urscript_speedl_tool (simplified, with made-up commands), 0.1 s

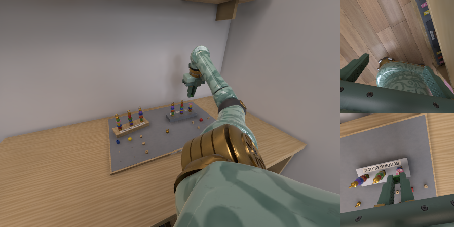R 115 294 677, -8 98 19, 92 0 40, 13. L -302 706 -154, 0 100 0, 28 0 96, 110. Base. Head -74 32. Camera 1287, 0 53 85, 100 0 0

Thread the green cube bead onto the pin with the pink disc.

right: speedl(in_tool([-0.006, 0.003, 0.010, 0.00, 0.00, 0.00]), a=5)
right: rq_move(255)
left: speedl(in_tool([0.000, 0.000, 0.000, 0.00, 0.00, 0.00]), a=5)
left: rq_move(0)
set_base([0.000, 0.000, 0.00])
set_head([0.00, 0.00])
